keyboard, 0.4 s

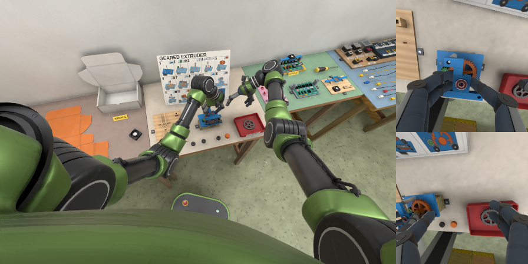R 217 734 541, -20 98 -4, 96 21 19, 100, tips 0 -59 146, 12 58 147, -12 58 147. L 75 745 488, -5 100 -2, 97 5 24, 26, tips 0 21 144, 12 -22 146, -12 -22 146. Base. Head 13 63. Camera 861, 0 89 45, 100 0 0

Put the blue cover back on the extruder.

L> f4 x15
